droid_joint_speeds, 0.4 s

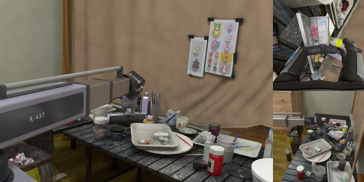R joints -16 124 124 31 -55 -46, 856 340 84, 43 56 -71, 43 56 71, 28, tips 18 30 105, 18 74 146, -18 73 146, -18 -40 147. Torso joints 322. Camera -127 -582 455, 74 65 -20, 67 -74 5

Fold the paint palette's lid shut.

[0.01, 0.002, 0.002, 0.03, -0.03, -0.07, 0.78, 0.000, 0.000, 0.000, 0.000, 0.000, 0.000, 0.000, -0.005, 0.001, 0.000, 0.005, 0.000, 0.000]
